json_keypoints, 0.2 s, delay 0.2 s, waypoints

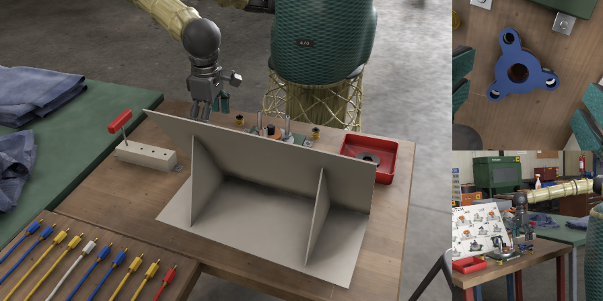R 765 -110 69, -1 0 -100, 100 -3 -1, 105. Camera 1534 289 658, -71 -34 -62, -38 92 -7
{"arm": {"points": [765.7, -110.4, 188.6, 702.5, -108.3, 68.9, 827.7, -111.4, 68.2]}}

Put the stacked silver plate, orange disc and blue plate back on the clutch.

{"arm": {"points": [766.3, -112.1, 186.5, 703.1, -110.0, 66.8, 828.4, -113.1, 66.2]}}
